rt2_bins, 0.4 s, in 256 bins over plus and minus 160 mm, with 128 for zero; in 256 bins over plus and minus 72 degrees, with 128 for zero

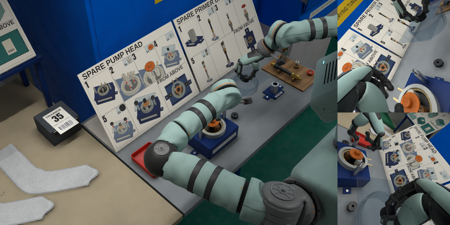R 496 -199 162, 0 0 -100, 77 64 0, 14, tips 13 25 104, 20 51 105, 5 52 105. L 478 -8 133, 0 0 -100, -91 42 0, 16, tips 14 -19 91, 14 -59 91, 5 -37 63. Base. Camera -151 780 1160, 51 -48 -71, -70 -71 -3

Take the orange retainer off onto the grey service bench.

0 128 128 128 128 128 128 255 128 128 128 128 128 128 128 128 128 128 129 104 128 128 128 204 128 128 128 128 128 128 128 128 128 128 128 128
